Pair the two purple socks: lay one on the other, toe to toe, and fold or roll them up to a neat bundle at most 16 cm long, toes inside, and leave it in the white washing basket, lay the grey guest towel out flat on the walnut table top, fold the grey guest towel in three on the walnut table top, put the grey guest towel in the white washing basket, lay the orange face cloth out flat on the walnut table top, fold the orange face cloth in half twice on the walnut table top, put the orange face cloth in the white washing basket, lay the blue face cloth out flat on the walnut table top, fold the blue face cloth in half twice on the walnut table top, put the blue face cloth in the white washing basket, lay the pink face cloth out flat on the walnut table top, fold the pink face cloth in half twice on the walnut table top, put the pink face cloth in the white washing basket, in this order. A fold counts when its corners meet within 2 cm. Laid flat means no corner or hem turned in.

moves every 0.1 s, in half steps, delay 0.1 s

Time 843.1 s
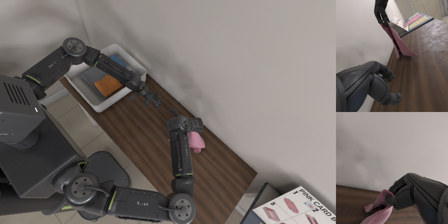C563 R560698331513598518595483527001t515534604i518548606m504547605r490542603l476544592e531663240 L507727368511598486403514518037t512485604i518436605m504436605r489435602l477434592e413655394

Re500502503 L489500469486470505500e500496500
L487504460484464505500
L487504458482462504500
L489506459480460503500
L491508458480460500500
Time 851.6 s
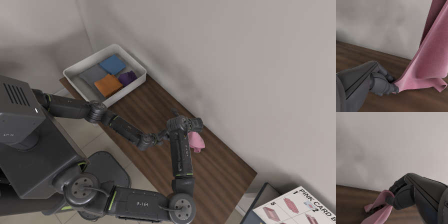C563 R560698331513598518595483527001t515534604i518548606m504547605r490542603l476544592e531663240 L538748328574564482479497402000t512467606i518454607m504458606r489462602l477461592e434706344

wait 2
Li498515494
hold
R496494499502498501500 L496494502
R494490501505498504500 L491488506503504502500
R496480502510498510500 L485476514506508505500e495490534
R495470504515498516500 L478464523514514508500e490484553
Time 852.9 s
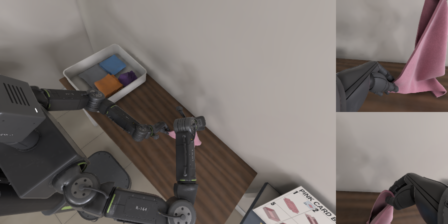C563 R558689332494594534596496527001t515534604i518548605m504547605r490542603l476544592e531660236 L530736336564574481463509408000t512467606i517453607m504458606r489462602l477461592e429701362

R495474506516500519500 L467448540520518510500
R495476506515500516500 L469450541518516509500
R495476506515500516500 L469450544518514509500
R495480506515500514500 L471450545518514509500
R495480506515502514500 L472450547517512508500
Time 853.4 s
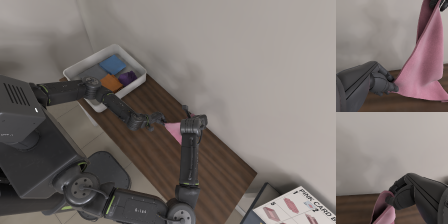C563 R557684334481587545596506528001t515534604i518547605m504547605r490542603l476544592e530660234 L524725346557581485451519415000t512467606i517453607m504458606r489462602l477461592e424693375

R497482508512502514500 L472450547518512506500t502477492e479456547
R497484508512502514500 L472452547518512506500
R496486509512502514500 L474452548518512506500
R494490511512502514500 L475452546518510506500
R494494511512502514500 L475452546519510504500
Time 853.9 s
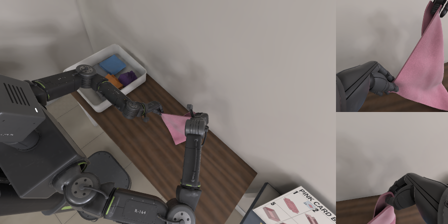C563 R556680337472579554595515527001t515534604i518547605m504547605r490542603l476544592e530660234 L518714358551586493442529424000t512467606i517453607m504458606r489462602l477461592e418684385

R493498512510502513500 L474452548520510503500
R491500516509502514500 L475454549520510503500e469458534
R490500520509502514500 L475454549519508502500e471456531
R489500522509502514500 L477454550519506502500
R488500523508504513500 L480454550519506502500
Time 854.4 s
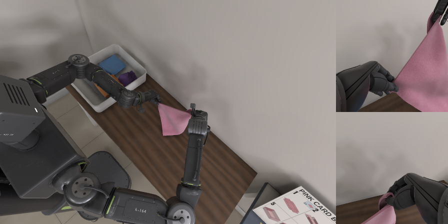C563 R555680341465572559593523527001t514533604i518547605m504547605r490542603l476544592e531662236 L513705368550587502437537432000t513467606i517453607m504458606r489462602l477461592e412675392

R485502524508504513500 L480454550520506500500
R483502525508504513500 L480454550520506500500
R484502528509502514500e503504520 L480456553520506497500
R483502530509504514500 L479456554520506497500
R481502531508504516500 L479458554520506497500
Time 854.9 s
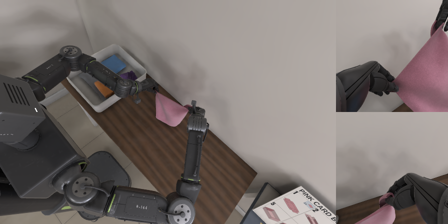C563 R551681348459563565591532526001t514533604i518547605m504547605r490542603l476544592e531663240 L509694381550585514434548443000t513467606i517453607m504458606r489462602l477461592e404668396

R481504528507504518500 L476460555520506497500
R480504530506504519500 L476464555519508494500e455474516
R479506532507504520500 L475466556520508493500
R477506533506506522500 L475468556519508492500
R479506534506506522500 L475470556519506492500
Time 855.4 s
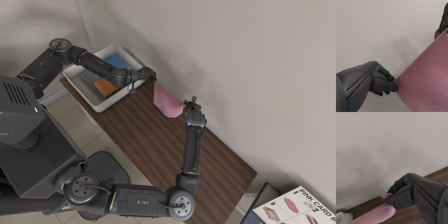C563 R547682355452553570586545525001t514533604i518547605m504547605r490542603l476544592e531665245 L504686393555580523433559455000t513466606i517452607m504457606r489462602l477461592e394663400

R481506528504506521500 L477476550516506492500
R484506521502504517500 L481482538512504494500
R489504512 L488490523506504495500
R495500504 L492494511
L495498504501500498500
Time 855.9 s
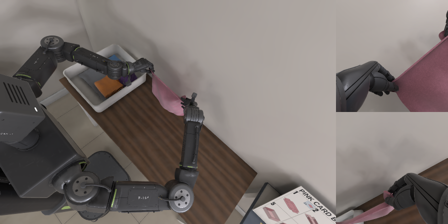C563 R544683359448547571582553524001t515533604i518546605m504546605r490542603l476544592e531667249 L502683400559576527434564461000t513466606i517452607m504457606r489462602l477461592e388662401

hold
R501498496500500500500
hold
hold
hold
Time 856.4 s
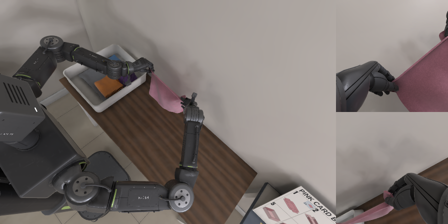C563 R544683359448547571581553524001t515533604i518546605m504546604r490542603l476544592e531667250 L502683400559576527434565461000t513466606i517452607m504457606r489462602l477461592e387662401

hold
hold
hold
hold
hold
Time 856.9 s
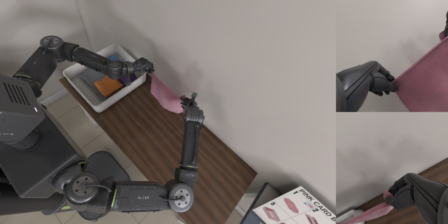C563 R544683359448547571581553524001t515533604i518546605m504546604r490542603l476544592e531667250 L502683400559576527434565461000t513466606i517452607m504457606r489462602l477461592e388662401

hold
hold
hold
hold
hold
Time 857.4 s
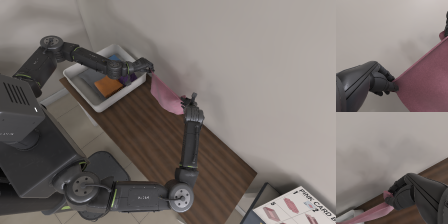C563 R544683359448547571581553524001t515533604i518546605m504546604r490542603l476544592e531667250 L502683400559576527434565461000t513466606i517452607m504457606r489462602l477461592e388662401

hold
hold
hold
hold
hold
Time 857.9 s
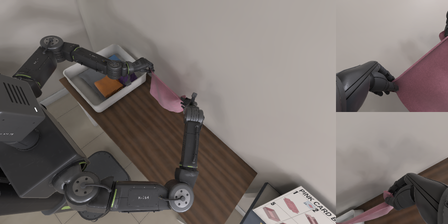C563 R544683359448547571581553524001t515533604i518546605m504546604r490542603l476544592e531667250 L502683400559576527434565461000t513466606i517452607m504457606r489462602l477461592e388662401

hold
hold
hold
hold
hold
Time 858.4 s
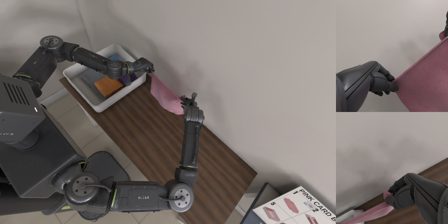C563 R544683359448547571581553524001t515533604i518546605m504546604r490542603l476544592e531667250 L502683400559576527434565461000t513466606i517452607m504457606r489462602l477461592e388662401

R501506496500502500500 L497508500
R499516494499504502500 L496518499501498498500
R498534493495508504500 L495536496501498496500
R494548491494510505500 L492550494502498494500e499534494
R490556487492510507500 L487558490
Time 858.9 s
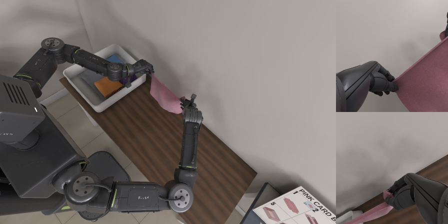C563 R544690359450548573581556519001t514533604i518546605m504546604r490542603l476544592e531669249 L501690400560575529436566461000t513466606i517452607m504457606r489462602l477461592e387666400

R486556482495512506500 L482558487501496498500
R481550476495512506500 L477554480501496498500
R474546468496512505500 L471550473
R466544462496510505500e495508466 L464546465500496500500
R460540457496510505500e495504461 L459542461
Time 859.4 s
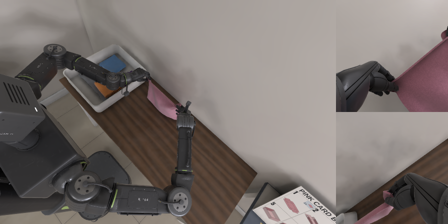C563 R539700354454547575579560511001t514533604i518546605m504546604r490542603l476544592e530672244 L497700395560574530437567460000t513466606i517452607m504457606r489462602l477461592e385674399

R455540453498510506500 L455540456
R455538451498510506500 L452540454500498500500e478524493
R455538451498510506500 L452540454e478524493
R456538452496510505500 L453540457500496500500e482526491
R459540454496510505500 L456542459e483528490
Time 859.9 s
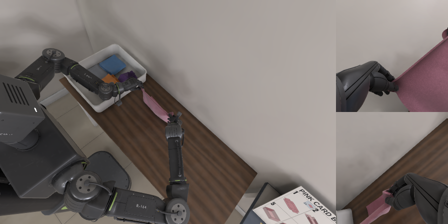C563 R530709345458546578577564503001t514533604i518546605m504546605r490542603l476544592e528674234 L487709386559574532438567459000t513466606i517452607m504457606r489462602l477461592e380680397

R460540457496508505500 L457544460
R461542458496508505500 L461544463497498500500
R461542458496508505500 L461544463
R461542458496506505500 L461544463498496503500
R463542459496506505500 L461544463
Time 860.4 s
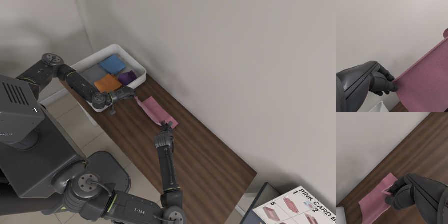C563 R521718336462547580575566497001t514533604i518546605m504546604r490542603l476544592e525676227 L479718377558575532438566458000t513466606i517452607m504457606r489462602l477461592e376686394

R463542459496506505500 L461544463496498505500e491522488
R464542458496506505500 L461544463496498505500
R465542461496506505500 L462544464496498505500e485528484
R466538462 L464542465496498505500e478536476
R473530469496504502500 L471534473496498505500e478534476
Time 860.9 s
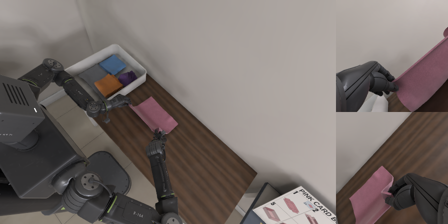C563 R513728328464547580572569492001t514533604i518546605m504546604r490542603l476544592e523678222 L470729369555578531437563455000t513466606i517452607m504457606r489462602l477461592e373692391

R481522476 L479524482e482526481
L487512490
hold
hold
hold
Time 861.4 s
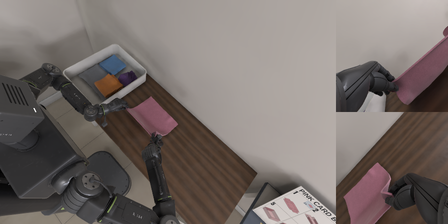C563 R511731326464548580571570490001t514532604i518546605m504546604r490542603l476544592e522678221 L468731367554578531436562454000t513466606i517452607m504457606r489462602l477461592e370696388

R496504495 L494506498
R493510490 L492512494497498500500e491516488
R486520485497500500500 L487522490498496503500e486528479
R481530478 L484532485498496503500e480534470
R478536476496500502500 L479538482498496503500e477536468
R476538472 L477540480496496505500e475536463
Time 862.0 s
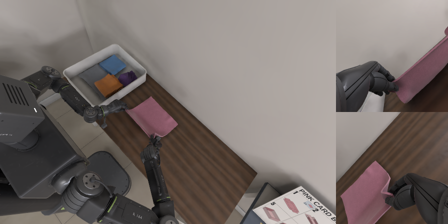C563 R509735323464548580571570490001t514532604i518546605m504546604r490542603l476544592e521680219 L466735365552580531436560453000t513466606i517452607m504457606r489462602l477461592e367701384

R476540472496500502500 L476542479496496505500e474534465
R475540471496500502500 L474542481494496505500
R475538471496500502500 L474542478494498505500
R475536471496498502500 L474542478494500508500
R476536472496498502500 L472540477494500508500
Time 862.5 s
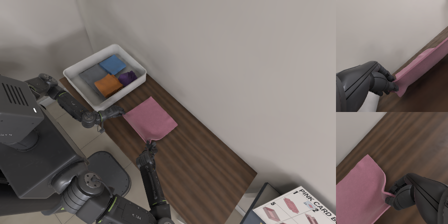C563 R503745317463550578569571488000t514533604i518546605m504545604r490542603l476544592e519682217 L461746360548583528434555449000t513466606i517452607m504457606r489462602l477461592e363706378

R478532473498498503500 L474538478494500508500
R481526478 L479528482495500506500
R486518482499500502500 L484520488496500505500
R493508490497500500500 L490510493
hold
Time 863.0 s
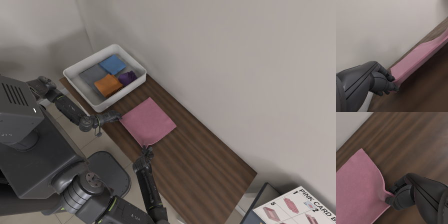C563 R499750313462550577568572487000t514533604i518546605m504544604r490542603l476544592e517683215 L457752357544586525432550447000t513466606i517452607m504457606r489462602l477461592e361708376

hold
hold
Lt501480493i500515495m500505497r500499500l500499500
Lt500489496i500510497m500502498r500496500l500496500
Lt499498498i500504498m500498499r500494499l500493500
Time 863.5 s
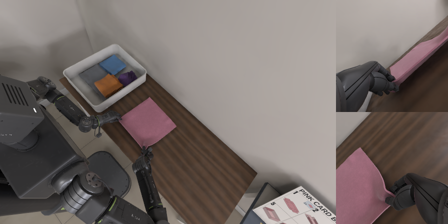C563 R499750313461551577568572487000t514533604i518546605m504544604r490542603l476544592e517683215 L457752356544586525432550447000t514467606i518453607m504457606r489459602l477458592e361708376

Lt499501498i499499499m500496499r500494499l500493500
Li499497500r500495500l500494500
Lt499498498i500496499l500497500
Li500496498
Li500498497
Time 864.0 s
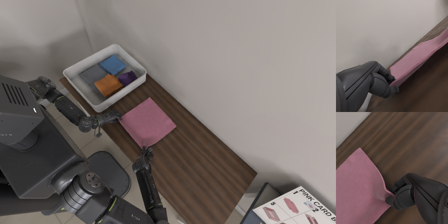C563 R500750313461551577568572487000t514533604i518546605m504544604r490542603l476544592e517683215 L457752356544586525432550447004t513468604i518451605m503453605r489454602l477451592e361708376

Rt500512495i499493497 Lt499501499i500496497m500498500r500497500l500498500
Rt499507498i499496499m500501501r500503500l500503500 L497498498t500502499i500499499
R497498498t499499500i499501500m500504501r500507500l500506500 L495498496t500505500i500498501m500496500r500496500l500496500
Rt499496500i500503500m500505501l500506500 Lt500504501i500500502r500497500
R498496496t499494500i500505500m500506501r500506500l500506500 L494498498t500504501i500498501m500496500r500496500l500496500e492504494
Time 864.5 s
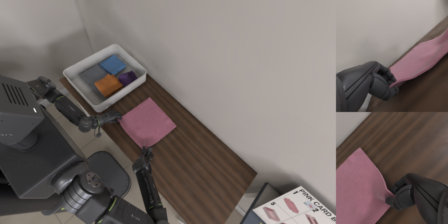C563 R499750312461551577568572487006t513530604i518549605m504549605r490548602l477549592e517683215 L456752356544586525432550447011t512472604i518448605m503449605r489449602l477447592e361708376

R498496496m500503501l500505500 L494498498
R499496494i500503500m500503500r500504500l500504500 L492498497t500504500i500497500m500496500r500496500l500496500
R498496493 L494498495
R498496493t500498500i500502500m500503500r500503500l500503500 L492498497t500504500i500497500m500497500r500497500l499497500
R498496493 L492498497
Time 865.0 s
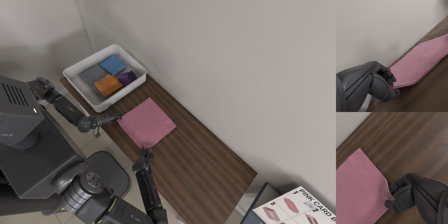C563 R499749311461551577568572487014t512526604i518553605m504553605r490553602l476555592e517682214 L455752356544586525432550447020t512477604i518445605m503445605r489444602l477443592e359708375

R498496493t500497500i500502500m500502500r500502500l500503500 L492498497t500503500i500497500m500497500r500497500l500497500
R498496493 L492496497m500498500
R498496489t500497500i500502500m500502500r500502500l500502500 L492494497499500502500t500502500i500497500m500497500r500497500l500497500e490500493
R501496486 L491492496498500503500
R502496481i500502500m500502500r500502500l500502500 L488490496496500505500t501502500i500498500m500498500r500498500l500498500
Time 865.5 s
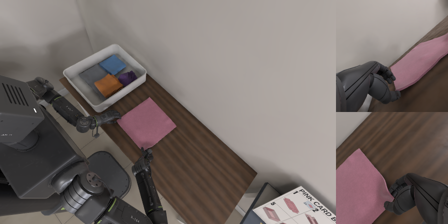C563 R499749309461551577568572487021t512523604i518556605m504556605r490556602l476558592e517680213 L454751355543587525431549447027t512480604i518441605m503441605r489440602l477439592e358708374

R501496478 L486488495495500506500
R502496477t500498500i500502500m500502500r500502500l500502500 L487486498494500508500t500502500i500498500m500498500r500498500l500498500
R502496477 L488484499494500508500i500499500m500499500
R502494481i500502500m500502500r500502500 L490486500494500508500t500502500i500499500m500499500
R502494484 L492486501494500508500
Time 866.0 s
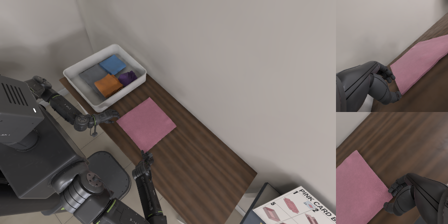C563 R500748305461551577568572487025t512521604i518558605m504558605r490559602l476560592e516676209 L451748354538590521429543445031t513482604i518439605m503439605r489438602l477436592e356706376

R501492488498496499500t500498500l501501500 L495486504494502508500i500499500m500499500r500499500l500499500
R502492491498492496500i500501500m500501500r500501500 L498486503495504506500
R500488493498486493500i500501500m500501500r500501500l500502500 L499488504495506506500t500501500m500499500
R501486496494482491500 L498486506494508508500
R501484496493476490500t501499500i500501500m500501500r500501500 L500486507496510509500i500499500l500499500
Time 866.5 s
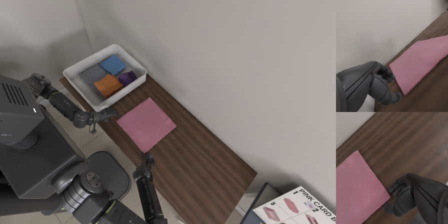C563 R501746303457554572572569491028t512519604i518560605m504560605r490560603l477562592e516673208 L451745355532593515424535446034t512484604i518438605m503437605r489437602l477436592e356703378

R502482497491472486500l500501500 L500486507496514509500
R502482497490468483500t500498501i500501500m500501500r500502500l500501500 L500486507496516509500t500501500m500499500r500499500
R501482498489466482500m500501500 L500486507496516509500
R500482500490464480500i500501500m500501500l500501500 L501488508497516508500
R500482500490462480500 L501488508498518509500
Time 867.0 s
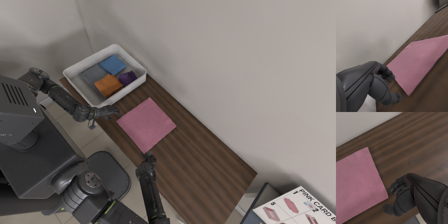C563 R501742302449566555581558506032t512517605i518561605m504561605r490562603l477563592e517670208 L451742357527596509416528454035t512484604i518437605m503436605r489436602l477435592e356697383

R500484500491462478500i500501500m500501500l500501500 L501490508498518509500
R500486500491462478500 L501490506498516509500
R497488500493462480500t500499500r500501500l500501500 L502492504497514508500
R497488500493464480500 L502492504498512506500
R497492500494466481500 L499494504498512506500
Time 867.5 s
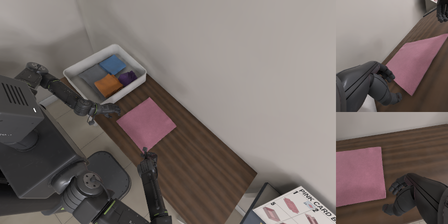C563 R501740301447577535585546527033t512516605i518562605m504562605r490563603l477565592e518669210 L452741358522597504409522464035t512484604i518437605m503436605r489436602l477435592e356692386

R499494502494468481500 L500496503499510504500
R498496503496470482500i500501500m500501500 L499498502499508504500
R498498503496470482500 L500498500501508506500
R498498503498470483500 L502498501501508506500
R498498503498470483500 L502500501499508504500
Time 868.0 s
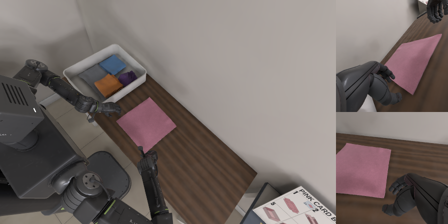C563 R501740302452585521582535546035t512516605i518563605m504563605r490563603l477565592e519670211 L452741359518598503406518471035t512484604i518437605m503436605r489436602l477435592e357690388

R498498503498470483500l500501500 L502500501499506504500
R496498505498470483500 L499500502500506503500
R496498505499472482500 L500498500500506503500
R496498505499472482500 L500498500499506504500
R495498506499470482500t500499500 L500498500499506504500
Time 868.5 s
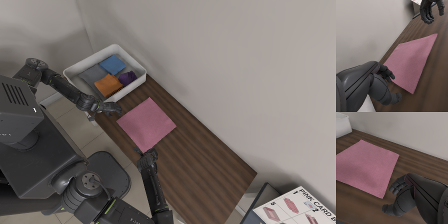C563 R501740302460591511575526561035t512516605i518563605m504563605r490563603l477565592e520671213 L452741359516599502405516475035t512484604i518437605m503436605r489436602l477435592e358689389

R495498506500470483500 L500500500499506504500
R495498506500470483500 L500500500502506504500
R494498505502470481500 L501500498502506504500
R494498505502470481500
R494498508503472482500e506500509 L501498498500504503500
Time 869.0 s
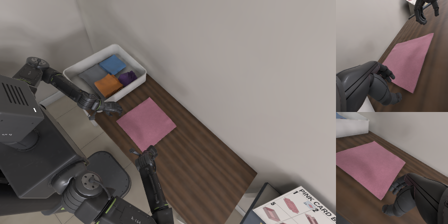C563 R501740304473596502560515579035t512515605i518563605m504563605r490563603l477565592e520673214 L453741359513599502403513479035t512484604i518437605m503436605r489436602l477435592e359688390

R494498508503472482500 L500498497500504503500
R496498509505470484500 L501498498500504503500
R494498508505470484500i500501500r500501500 L501498498499504502500e508492506
R496498509505470484500
R494498508505472484500 L501500498502502501500
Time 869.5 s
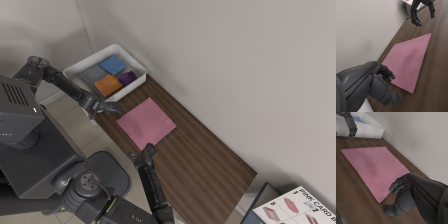C563 R501740306485599501542506591036t512515605i518564605m504563605r490564603l477565592e521673216 L453741359511599501402511482035t512484604i518437605m503436605r489436602l477435592e360687391

R494500508505472484500 L500500497502502501500
R494500508505476486500
R495498506504482491500 L500498497
R498498503502488494500
hold
